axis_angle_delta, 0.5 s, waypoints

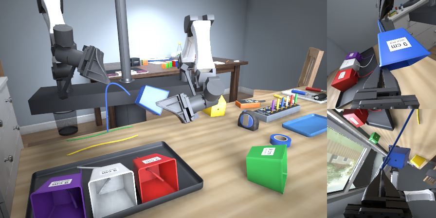R 419 -122 209, 52 81 -26, -82 40 -42, 2. L 468 39 134, 0 -97 -23, -93 8 -35, 1. Camera 1145 -143 364, -90 26 -34, 29 96 -3

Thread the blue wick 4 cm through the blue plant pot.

right position: -0.3 0.7 -0.3; rotation: 0.91 0.14 0.40 0.9; gripper: 0.0
left rotation: 0.02 -0.67 -0.75 0.1; gripper: 0.0
